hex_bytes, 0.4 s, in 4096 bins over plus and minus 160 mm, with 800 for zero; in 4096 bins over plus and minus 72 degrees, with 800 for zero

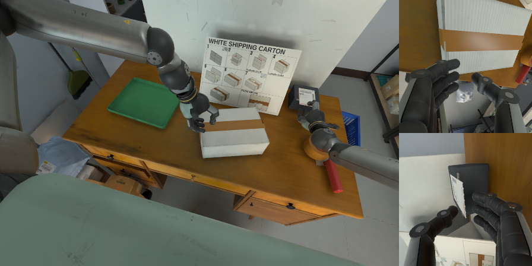R 501 619 531, 24 34 91, -10 94 -33, 23, tips 0 -21 145, 23 20 146, 0 20 147, -23 21 147. L 24 505 366, 37 93 2, 92 -37 7, 19, tips 0 19 145, 23 -18 146, 0 -18 147, -23 -18 147. Base. Head 15 57. Camera 701, 0 84 54, 100 0 0

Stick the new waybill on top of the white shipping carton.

8087C493E7FF806803D9880081D7F78007F17FC8007EC7FD8007DF800800800800800800800D87800800800800800800800800800800800800800800800800800
